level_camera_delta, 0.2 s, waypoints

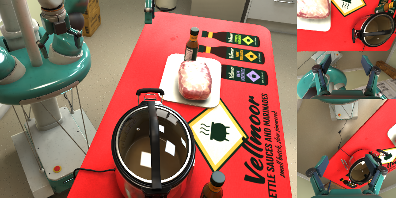R -261 563 775, 0 100 0, 85 0 53, 96. L 20 541 951, 2 95 -31, -12 -31 -94, 82. Camera 970, 2 70 71, 100 -3 0

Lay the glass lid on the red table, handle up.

R500500500 L501509462486468511501
